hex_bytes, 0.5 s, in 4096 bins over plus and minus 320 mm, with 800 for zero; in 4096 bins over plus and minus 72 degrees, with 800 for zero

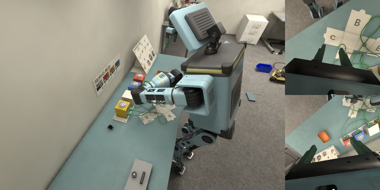R 217 476 1079, 0 100 0, -62 0 -79, 110. L 237 814 842, 0 100 0, -86 0 -52, 44. Base. Camera 914, 0 69 73, 100 0 0

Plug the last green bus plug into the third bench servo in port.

8008008008008008000008018006D080080080099C800800800
